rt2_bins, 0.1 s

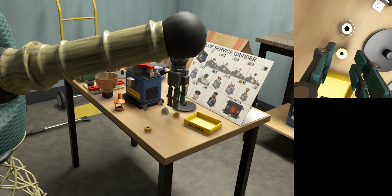R 736 -317 74, 0 0 -100, 100 9 0, 39. Base. Camera -153 -1059 611, 63 66 -41, 73 -68 2

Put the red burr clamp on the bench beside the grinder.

0 129 139 147 128 128 125 114 128 128 128
